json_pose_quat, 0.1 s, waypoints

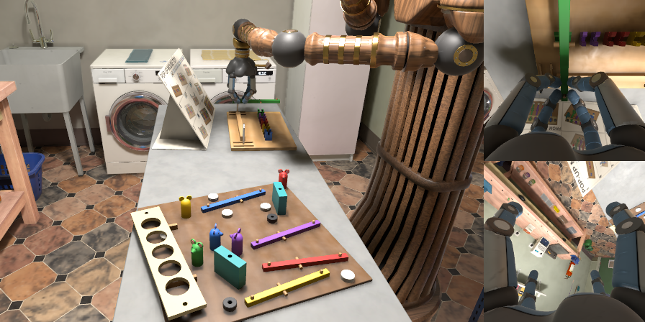R 774 -207 614, 57 3 -82, -1 100 3, 195, tips 0 -110 179, 109 0 179, 0 109 179, -109 0 179. L 504 -411 102, 0 0 -100, -58 82 0, 21, tips 0 21 177, 20 -1 176, 1 -20 176, -20 1 177. Base. Camera 897 1077 611, -23 -85 -46, -97 25 3
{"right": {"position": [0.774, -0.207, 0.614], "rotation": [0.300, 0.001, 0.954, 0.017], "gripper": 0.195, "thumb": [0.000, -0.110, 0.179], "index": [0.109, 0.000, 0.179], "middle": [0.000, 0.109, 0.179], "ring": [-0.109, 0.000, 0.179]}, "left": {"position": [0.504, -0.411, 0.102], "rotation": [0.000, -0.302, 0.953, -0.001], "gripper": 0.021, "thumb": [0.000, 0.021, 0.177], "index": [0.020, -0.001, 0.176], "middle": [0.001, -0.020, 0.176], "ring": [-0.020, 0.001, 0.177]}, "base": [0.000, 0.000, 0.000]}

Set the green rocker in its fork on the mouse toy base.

{"right": {"rotation": [0.294, 0.000, 0.956, 0.014]}, "left": {"position": [0.503, -0.412, 0.097], "rotation": [-0.002, -0.301, 0.954, -0.002], "gripper": 0.006, "thumb": [0.001, 0.013, 0.172], "index": [0.011, 0.007, 0.172], "middle": [-0.007, -0.013, 0.173], "ring": [-0.010, -0.006, 0.171]}, "base": [0.000, 0.000, -0.001]}
